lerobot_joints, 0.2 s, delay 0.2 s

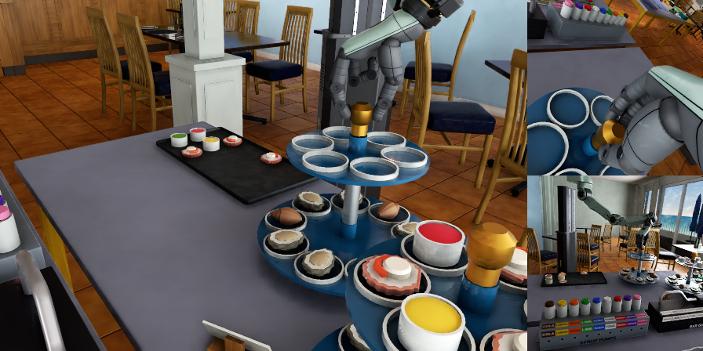R joints 11 54 50 -38 -110 94, 724 -254 299, 1 -1 -100, -45 -89 0, 30, tips 19 30 149, 31 80 150, 8 80 150, -14 52 68. Torso joints 789. Base. Camera 1436 -491 517, -90 9 -43, 10 100 1
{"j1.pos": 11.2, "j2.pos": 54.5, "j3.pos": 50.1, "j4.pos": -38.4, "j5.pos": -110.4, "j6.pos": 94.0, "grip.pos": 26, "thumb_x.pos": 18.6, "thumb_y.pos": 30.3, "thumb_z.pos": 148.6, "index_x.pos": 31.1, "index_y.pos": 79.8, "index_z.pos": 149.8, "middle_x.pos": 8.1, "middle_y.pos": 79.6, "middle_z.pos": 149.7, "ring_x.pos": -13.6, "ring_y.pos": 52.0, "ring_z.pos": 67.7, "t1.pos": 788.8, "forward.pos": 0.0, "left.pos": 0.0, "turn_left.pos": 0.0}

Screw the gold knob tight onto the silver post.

{"j1.pos": 11.3, "j2.pos": 53.2, "j3.pos": 52.7, "j4.pos": -38.7, "j5.pos": -109.5, "j6.pos": 89.4, "grip.pos": 29, "thumb_x.pos": 18.2, "thumb_y.pos": 28.6, "thumb_z.pos": 148.2, "index_x.pos": 30.7, "index_y.pos": 81.5, "index_z.pos": 149.9, "middle_x.pos": 8.2, "middle_y.pos": 80.6, "middle_z.pos": 149.7, "ring_x.pos": -13.5, "ring_y.pos": 52.1, "ring_z.pos": 67.7, "t1.pos": 788.8, "forward.pos": 0.0, "left.pos": 0.0, "turn_left.pos": 0.0}
